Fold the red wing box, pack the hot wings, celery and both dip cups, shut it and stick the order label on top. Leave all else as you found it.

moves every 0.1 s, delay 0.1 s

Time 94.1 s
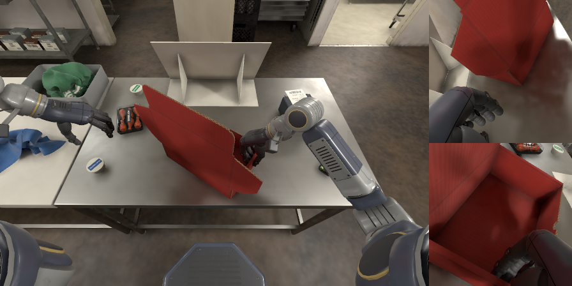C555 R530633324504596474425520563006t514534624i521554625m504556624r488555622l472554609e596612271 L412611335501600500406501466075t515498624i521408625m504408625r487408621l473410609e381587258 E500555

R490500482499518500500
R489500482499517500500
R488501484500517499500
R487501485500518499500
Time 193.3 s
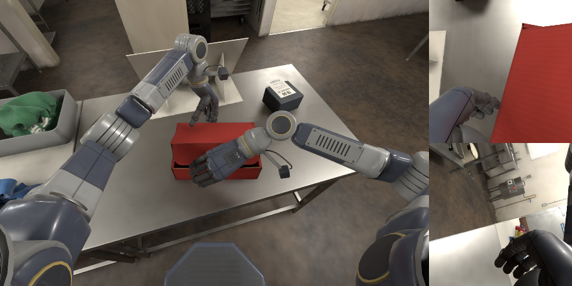C555 R495620308445582519436473428047t512514625i521576625m504576626r487576622l473578609e607585288 L492622359474579445442441443096t515511623i522396625m504396626r488396622l472397603e443584314 E500555

R498477480493500494500e500476513
R499472481492500493500t500501500
R500469483492500493500t499501500 Li500503501
R500467491493501495500t500501500
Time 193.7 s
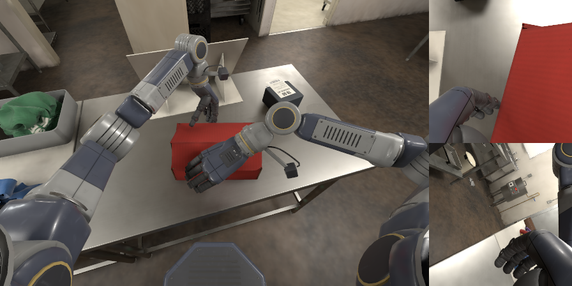C555 R495609300454588509433472432045t514516625i521576625m504576626r487576622l473578609e607576292 L492622359474579445442441444096t515511623i522396625m504396626r488396622l472397603e443584314 E500555

R500465505495503497500t500501500e498478509
R500472516498505499500t501502500e499481506
R500492518501504501500 Li500501500
R499512516505503503500
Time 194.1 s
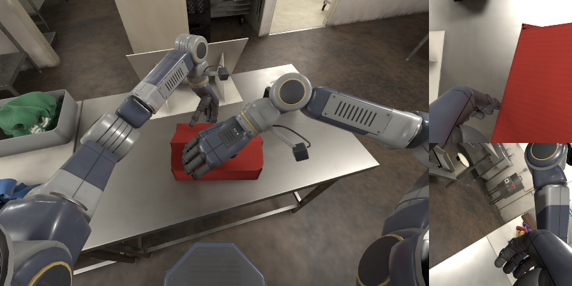C555 R496597303457590507428471437043t514517625i521576625m504576626r487576622l473578609e606566296 L492622359473579445442441444096t515511624i522397625m504396626r488396622l472397603e443584314 E500555

R500526510509503504500
R500529505512504505500e509518485 Li500498499
R500521503512504505500 Li500497499
R500513504510504503500 Li500496499
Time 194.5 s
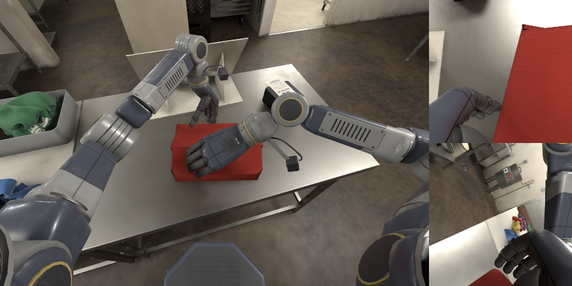C555 R495608309452584523426475437041t516520624i521576625m504576626r487576622l473578609e609574291 L492622359473579445442441444096t515511624i521400626m504396626r488396622l472397603e443584314 E500555

R499511505509503503500t499497500 Li500495498
R499512507509503504500
R499513509511504504500t498495500 Li500497499
R499511510510504503500
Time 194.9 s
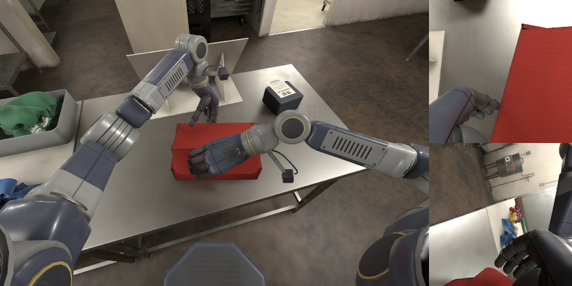C555 R495612312449579536424480438038t517522624i521576625m504576626r487576622l473578609e611577287 L492622359473579445442441444096t515511623i521397625m504396626r488396622l472397603e443584315 E500555

R500507510507503502500t497492501 Li501498499
R500505508t497490501
R500503505501501500500t497489501 Li502502500
Rt497488501
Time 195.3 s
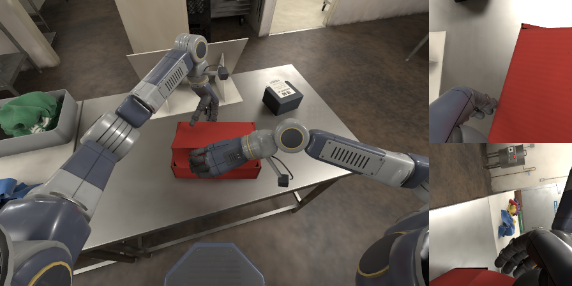C555 R495615315449574544423483439037t516524623i521576625m504576626r487576622l473578609e612581284 L492622359474579445442442443096t515511624i520394624m504396626r488396622l472397603e443584315 E500555

Rt496487501 Li503501500
Rt496485501 Li503502500
R500499502t496485501
R500497504t496484501
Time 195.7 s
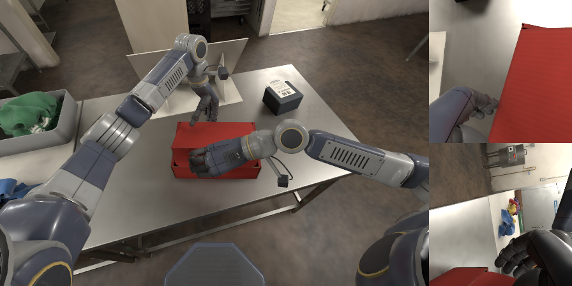C555 R495615315449574544423483439038t516522624i521576625m504576626r487576622l473578609e612581284 L492622359474579445442442443096t515511623i520395624m504396626r488396622l472397603e443584315 E500555

R500496505t496484501e499496504
R501496505t496484501e500496503 Li503501500
R501495505e499498502 Li503501500
R500495505t496486500e500499502
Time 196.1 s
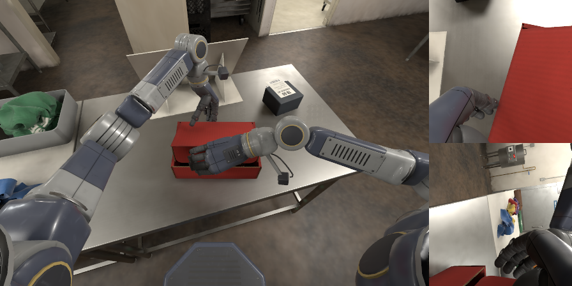C555 R495613316449574544423483439044t515517625i521576625m504576626r487576622l473578609e612580285 L492622359474580445442442443096t515511624i521395624m504396626r488396622l472397603e443584315 E500555

R500496506e499499503
R500497506t496489499e498500503 Li503500500
R500498506e499501502
R500499505t497491499e499501502
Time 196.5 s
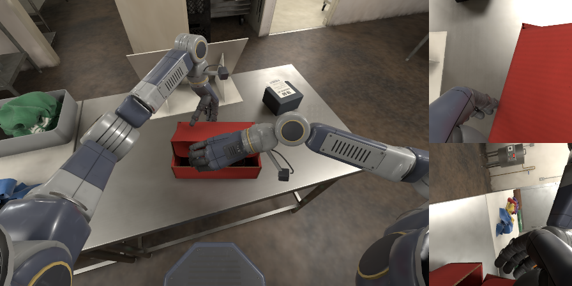C555 R495612318449574544423483439046t514515625i521576625m504576626r487576622l473578609e611579286 L492622359474580445442442443096t515511624i521394624m504396626r488396622l472397603e443584314 E500555

Rt497492500e499501501
Rt497493500
Li503500500
Rt498494500
Rt498495500
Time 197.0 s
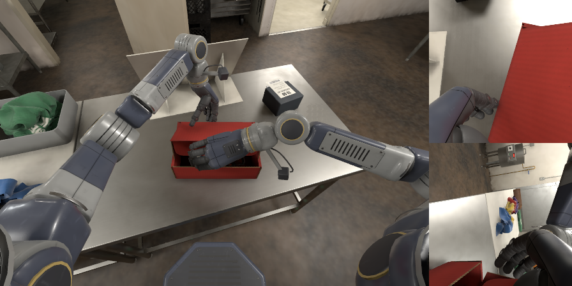C555 R495612318449574544423483439046t514515624i521576625m504576626r487576622l473578609e611579286 L492622359474579445442442443096t515511624i521394624m504396626r488396622l472397603e443584314 E500555

L500501497500501499500
R499501501t498496500 L499502498504501496500
R498504500500501500500 L498503498507501494500
R498509498t498496501 L498503497507500493500i502499499
R499513496t499497501 L498503496507499494500
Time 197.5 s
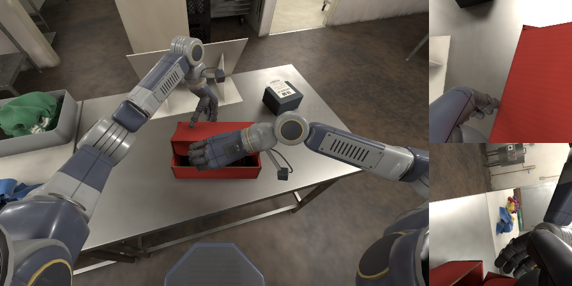C555 R495612318449574545422483440045t514515624i521576625m504576626r487576622l473578609e611580286 L492623360478584450439448440096t515511623i522396625m504396626r488396622l472397603e439587313 E500555

R500515496e500508496 L498504495507499494500i501497498
R500514497t498498500e501507496 L497504495506499494500i501496498
R499513497e499507497 L497504495505499495500i501495498
R499509495t497497499e500505497 L498505496506499495500t499498501
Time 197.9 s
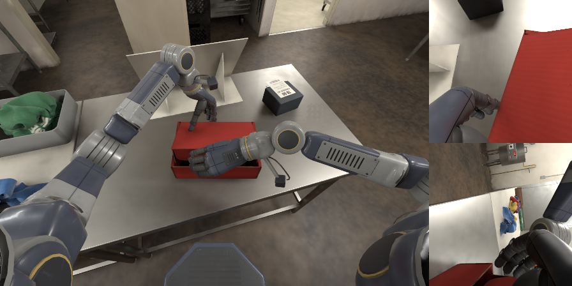C555 R495619316449574545422483440044t516517625i521576625m504576626r487576622l473578609e611583284 L491624359487591460436461434096t516511623i522396625m504396626r488396622l472397603e433595307 E500555

R500503490e502501497 L497505496506499495500i500495498
R500497485t496498499e504496497 L497506496506499494500i499496499
R499494482t495498500e505494497 L497506496507499494500t498498501i499499500
R499492479t497499500e505491498 L497506497509498493500i499501500
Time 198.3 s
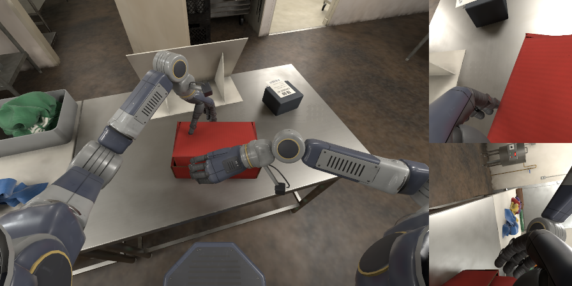C555 R495620313449573545422483440045t515516624i521576625m504576626r487576622l473578609e612583282 L491626358494594466435470430096t516511623i522395624m504396626r488396622l472397603e430599304 E500555

R500489476t501502500e506487499 L497507496510498492500
R500486475e507486499 L497507496508498493500t497498501
R499482477t502503500e505486501 L498505497505499496500
R499483482e503487502 L498504498503500498500t497498500
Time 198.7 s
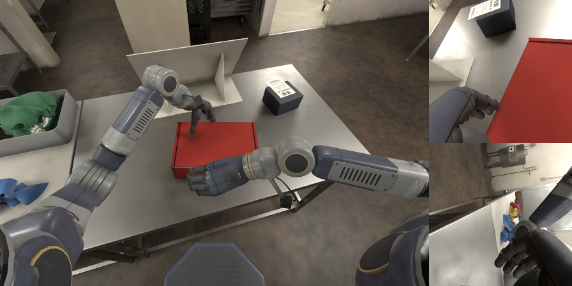C555 R495616303449574545422483440044t513516624i521576625m504576626r487576622l473578609e615578282 L491628358504597478435486425096t516510624i521398625m504396626r488396622l472397603e426607296 E500555

R499491490t501501500 Li500497499
L499504498501500499500i500496499
Lt497497501
hold
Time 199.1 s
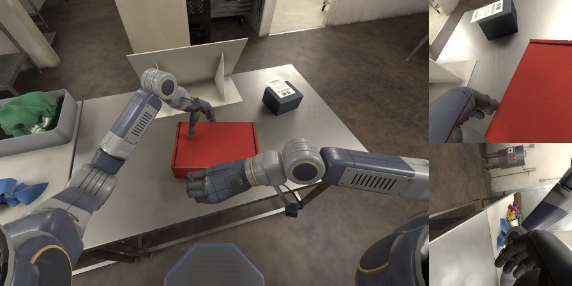C555 R495611298449574545422483440043t515518624i521576625m504576626r487576622l473578609e616574282 L491628358506598480435488425096t515512623i521397625m504396626r488396622l472397603e426608295 E500555

Lt497496501i501500500
Li500501500
hold
R498499500
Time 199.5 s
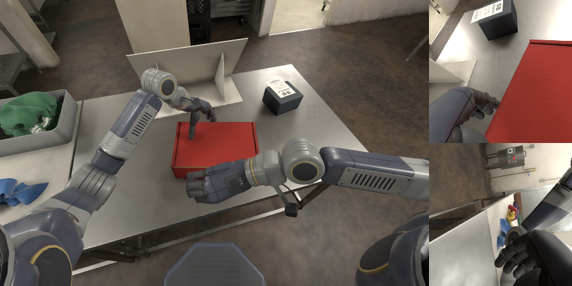C555 R495611298449574545422483440043t515518624i521576625m504576626r487576622l473578609e616574282 L491628358506598480435488425096t515511623i521396625m504396626r488396622l472397603e426608295 E500555

hold
hold
Lt498496501
R500500500t500501500i500499500m500499500r500499500l500499500
R504499508498500499500t501504500i500498500m500498500 L499502499t498495501
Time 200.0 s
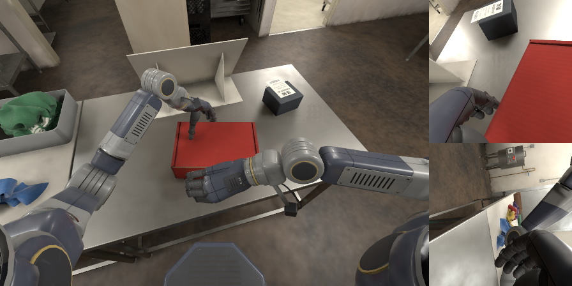C555 R494611299449574545422483440043t515518624i521576625m504576626r487576622l473578609e615574283 L491628358506598480435488425096t515511623i521396624m504396626r488396622l472397603e426608295 E500555

R509497520494501498500t500501500i500499500m500499500 L499498499500500500500
R514495531491502496500 L500488499
R518494539488502495500e497498506 L500477499
R520494542487502496500e495497509 L499469499t501502500
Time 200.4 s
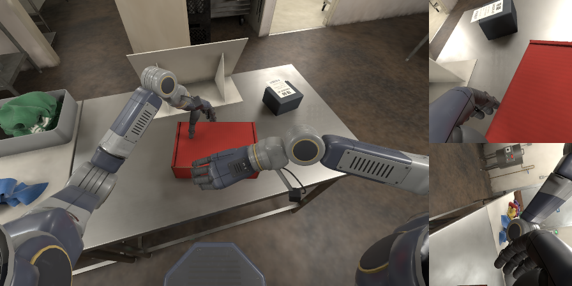C555 R499610307453579539420481442039t515520624i521574625m504574625r487575622l473578609e616575282 L491625357505598479435487425096t513507624i521396624m504396626r488396622l472397603e426607296 E500555

R520494542487502496500e493496513 L497467497t502503500
R520494541488502496500e489495517 L485474488501501500500t502503500
R519495540488502496500e488492519 L468484478502503500500t501502500
R518497539488502496500e487491520 L458492471503504500500
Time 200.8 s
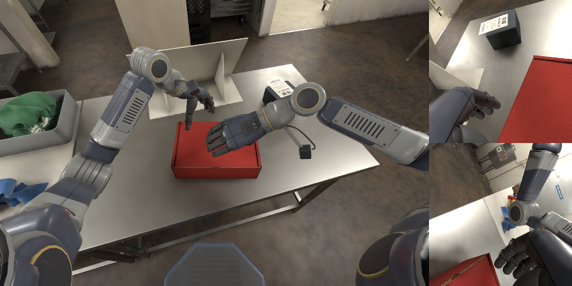C555 R509608327459589521417474450040t515519624i521574625m504574625r487575622l473577609e611572288 L486612354505598481434489425096t515510624i521396624m504396626r488396622l472397603e421604296 E500555

R517498538488502496500e484492521 L455497468503504500500e476514470
R518499537489502496500e482492522 L455500468503504501500e478514468
R518500537489501497500e480493522 L455501468502504501500e483514467
R518500536489502497500e476493523 L456500469502504501500e486512467
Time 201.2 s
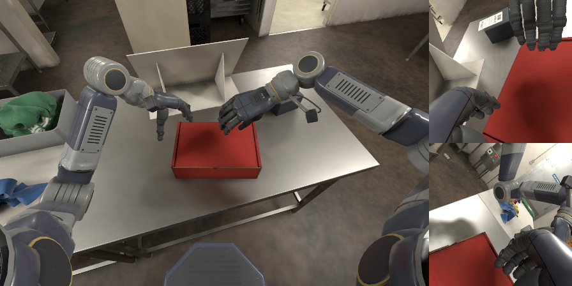C555 R518607344464593505415469457040t515519624i521574625m504574625r487575622l473577609e604568298 L466611341504599486430493429096t515510623i521396624m504396626r488396622l472397603e412611282 E500555

R517500536489502497500e473492524 L457500470502504501500e480506466
R516500532490502497500 L457501470502504501500e472498463
R513499527492502497500 L458501471502504501500e469493459
R508499517496501498500 L459500471502504501500e471489457
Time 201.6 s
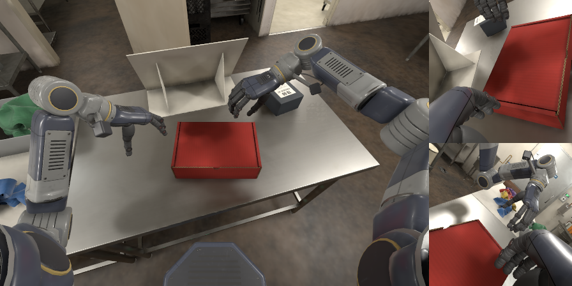C555 R525607357467594492413466464040t515519624i521574625m504574625r487575622l473577609e596566305 L449611330502599489427494432096t515510623i521396624m504396626r488396622l472397603e405612269 E500555

L460500472502504501500e473487455
L462500472502504500500e477485455
R501500499500500500500 L463501473502503500500e487490459
L463501474502503500500e498498467
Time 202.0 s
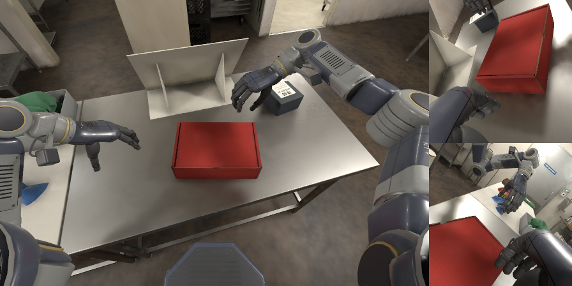C555 R527607361468594488412466466040t515519624i521574625m504574625r487575622l473577609e591565309 L429611316501600494423497437096t515510623i521396624m504396626r488396622l472397603e393606244 E500555

L463501475502503500500e503501473
L464501475502503501500
L464500474502503501500
L467500476502503500500
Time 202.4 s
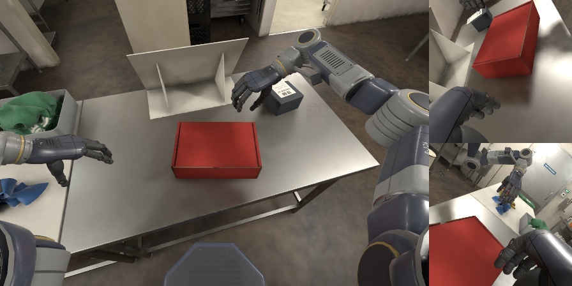C555 R527607362468594488413466466040t515519624i521574625m504574625r487575622l473577609e591565309 L413612305500600498420499440096t515511623i521396624m504396626r488396622l472397603e395607233 E500555

L471501479502503500500
L482501487
L494499495
R501500499
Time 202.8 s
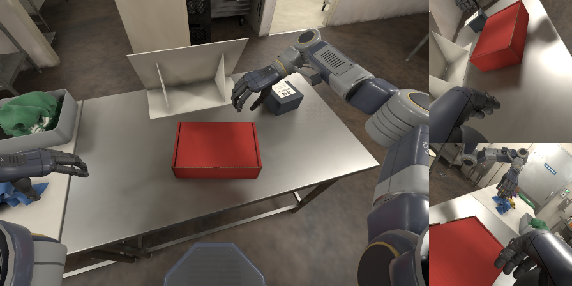C555 R527607362468594488413466466040t515519624i521574625m504574625r487575622l473577609e591565309 L403612299501600501418501443096t515511623i521396624m504396626r488396622l472397603e396607229 E500555

hold
hold
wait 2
R502499498
hold
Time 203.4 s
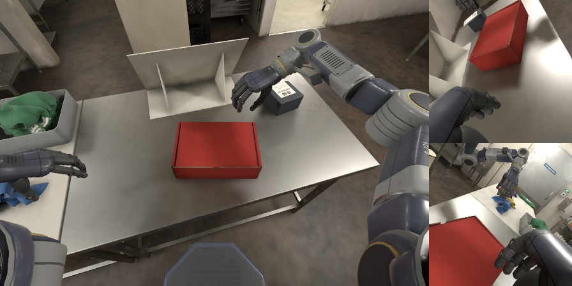C555 R527607362468594488413466466040t515519624i521574625m504574625r487575622l473577609e591565309 L402612298500600500418500443096t515511623i521396624m504396626r488396622l472397603e396607229 E500555

hold
hold
hold
B499496502
B498491505
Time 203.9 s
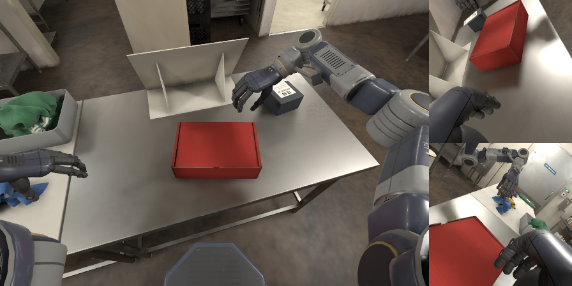C555 R528607361468594488413466466040t515519624i521574625m504574625r487575622l473577609e591565309 L402612298501600500418500443096t515511623i521396624m504396626r488396622l472397603e396607229 E500555

B498485508
B497480511
B495475514
B495470517
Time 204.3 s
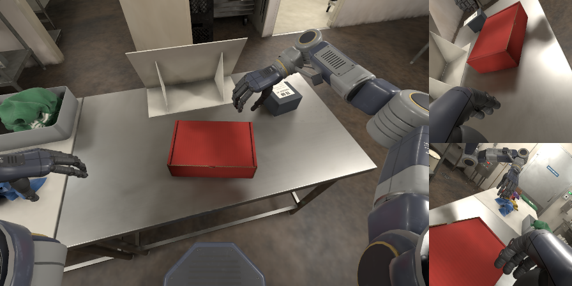C555 R528607361468594488413466466040t515519624i521574625m504574625r487575622l473577609e592565309 L403612298501600500418500443096t515511623i521396624m504396626r488396622l472397603e396607228 E500555

B494466519
B493461522
B493457524
B493452526
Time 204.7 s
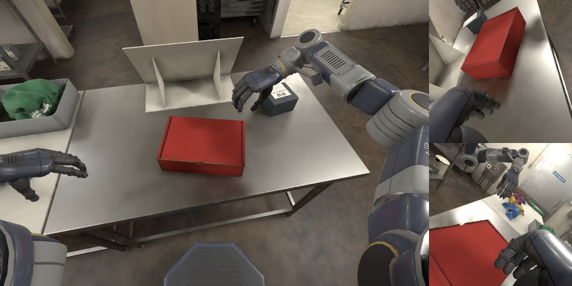C555 R528607361468594488412466466040t515519624i521574625m504574625r487575622l473577609e590565308 L403612298501600500418501443096t515511623i521396624m504396626r488396622l472397603e394607230 E500555

B492449528
B491445531
B491442533
B491439534
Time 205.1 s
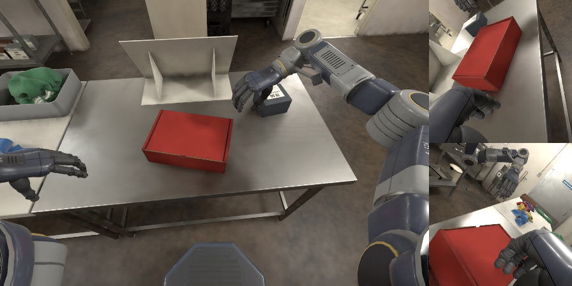C555 R528607361468594488413466466040t515519624i521574625m504574625r487575622l473577609e589565308 L403612298501600500418501443096t515511623i521396624m504396626r488396622l472397603e393607231 E500555

B490436535
B490434536
B490432538
B490431539
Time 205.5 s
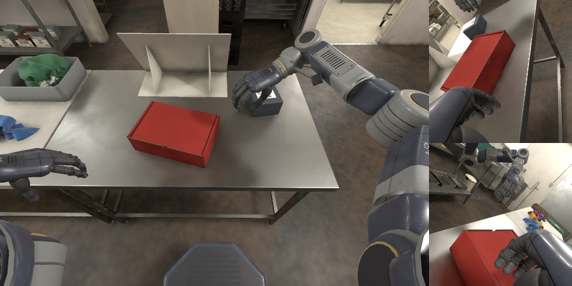C555 R528607361468594488413466466040t515519624i521574625m504574625r487575622l473577609e591565309 L403612299501600500418501443096t515511623i521396624m504396626r488396622l472397603e396607229 E500555

B489430539
B489429539
B489428540
B490429540
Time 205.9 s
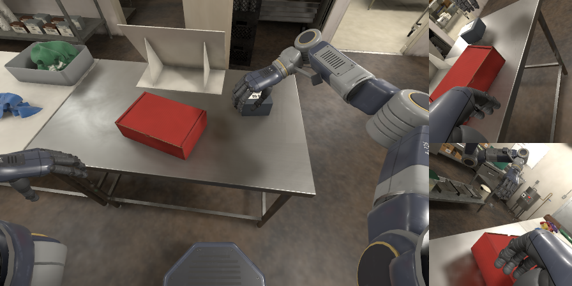C555 R528607362468594488413466466040t515519624i521574625m504574625r487575622l473577609e591565309 L402612299501600500418501443096t515511623i521396624m504396626r488396622l472397603e396607229 E500555

B490429539
B489430539
B489431538
B490433537
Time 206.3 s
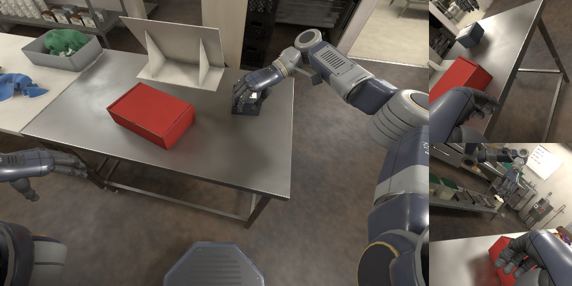C555 R527607361468594488413466466040t515519624i521574625m504574625r487575622l473577609e588565308 L402612298500600500418500443096t515511623i521396624m504396626r488396622l472397603e392607231 E500555

B490435536
B491438535
B491441533
B491443532
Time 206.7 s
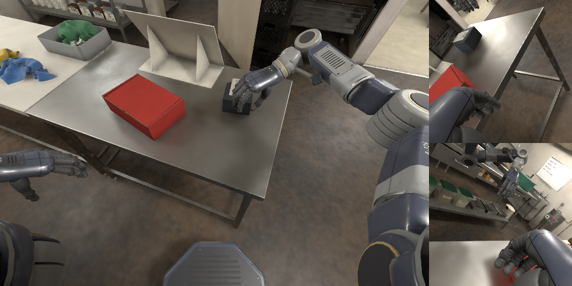C555 R527607362468594488413466466040t515519624i521574625m504574625r487575622l473577609e588565309 L402612299500600500418500443096t515511623i521396624m504396626r488396622l472397603e392607231 E500555

B492446530
B492451527
B492455525
B493459523
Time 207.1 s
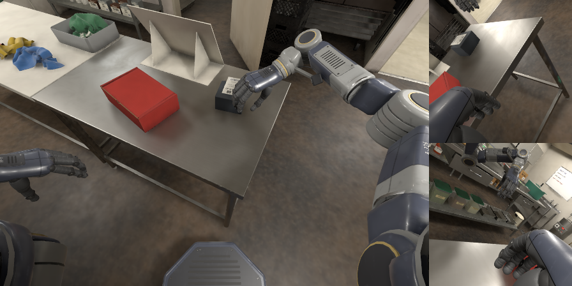C555 R527607361468594488413465466040t515519624i521574625m504574625r487575622l473577609e589565309 L402612298500600500418500443096t515511623i521396624m504396626r488396622l472397603e393607230 E500555

B494463521
B495468518
B495473515
B496478512
